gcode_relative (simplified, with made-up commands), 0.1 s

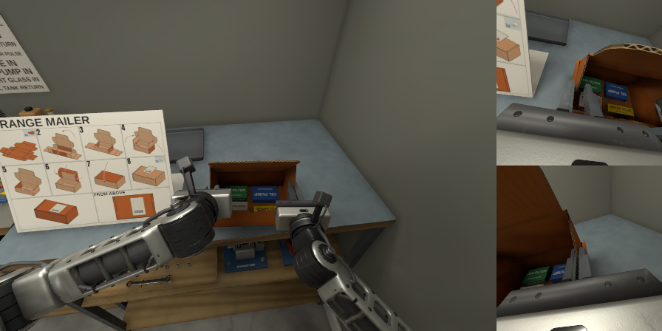R 484 -117 969, 99 1 -14, 1 -100 -1, 2. L 457 90 988, 84 2 -54, 3 -100 1, 18. Base. Head 0 41. Camera 124 0 1362, 75 0 -66, 0 -100 0

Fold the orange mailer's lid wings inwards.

T1 G91 G1 X0.0 Y0.0 Z0.0 A0.0 B0.0 C0.0 S0.0
T2 G91 G1 X-1.8 Y12.2 Z8.0 A1.4 B0.6 C-1.6 S21.1
